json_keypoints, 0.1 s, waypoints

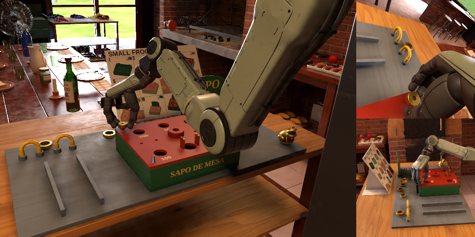R 631 207 114, 1 -1 -100, 56 83 -1, 30, tips 19 32 149, 31 81 150, 8 81 150, -13 48 79. Base. Camera -285 308 522, 88 -27 -39, -28 -96 3
{"arm": {"points": [629.9, 208.3, 234.2, 616.9, 186.1, 114.4, 644.9, 227.6, 114.1], "thumb": [19.4, 31.5, 148.6], "index": [31.0, 80.6, 150.1], "middle": [8.5, 80.7, 149.9], "ring": [-13.4, 48.1, 79.3]}, "base": [0.0, 0.0, 0.000]}

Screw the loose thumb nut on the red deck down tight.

{"arm": {"points": [631.5, 207.8, 234.5, 629.1, 182.6, 114.5, 634.3, 232.5, 114.4], "thumb": [19.6, 31.1, 148.8], "middle": [8.5, 80.8, 149.9], "ring": [-13.7, 48.1, 78.7]}, "base": [0.7, 0.0, 0.000]}
